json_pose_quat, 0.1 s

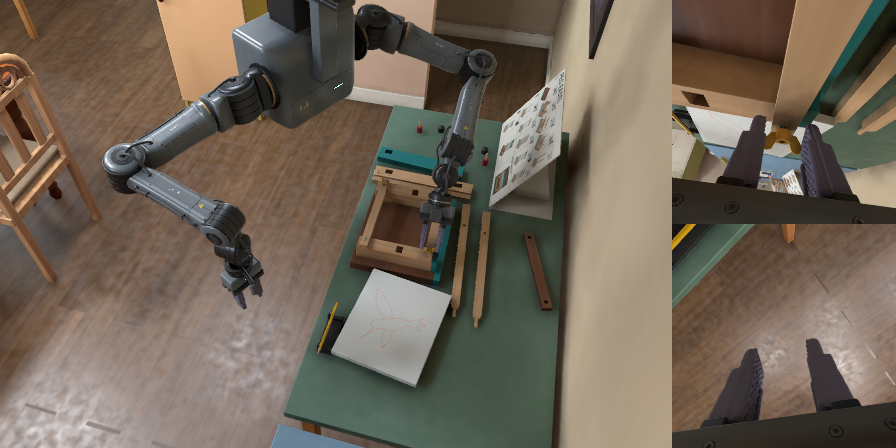R 334 -501 172, 5 3 -100, 2 -100 -3, 42. L 523 5 107, 31 -57 -76, 87 50 -1, 34. Base. Camera 1145 -923 1464, -49 44 -75, 69 72 -2
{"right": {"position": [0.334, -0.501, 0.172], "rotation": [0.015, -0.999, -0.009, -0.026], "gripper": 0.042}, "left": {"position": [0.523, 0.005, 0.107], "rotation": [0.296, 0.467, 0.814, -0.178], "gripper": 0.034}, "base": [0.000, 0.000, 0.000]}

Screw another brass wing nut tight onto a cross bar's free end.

{"right": {"position": [0.334, -0.501, 0.171]}, "left": {"position": [0.523, 0.005, 0.105], "gripper": 0.046}}
